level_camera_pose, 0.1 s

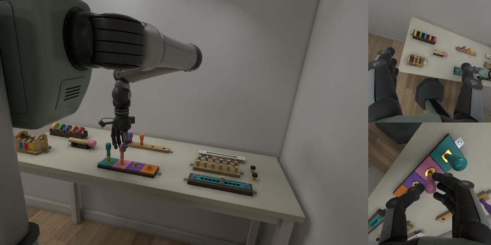R -242 411 865, 0 100 1, -63 0 78, 25, tips 0 -20 145, 23 14 145, 0 23 148, -23 14 145. L -730 81 913, 24 77 60, 97 -25 -7, 126, tips 0 76 145, 23 -74 147, 0 -74 147, -23 -74 147. Base. Camera 520, 3 30 95, 100 -9 0
R440603466500600501437500578025t500500500i500500500m500500500r500500500 L317520478524577560597475493126t500500500i500500500m500500500r500500500 B500500500

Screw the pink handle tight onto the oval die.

R440603466500600501408500539033t500495499i500507501m500503499r500507501
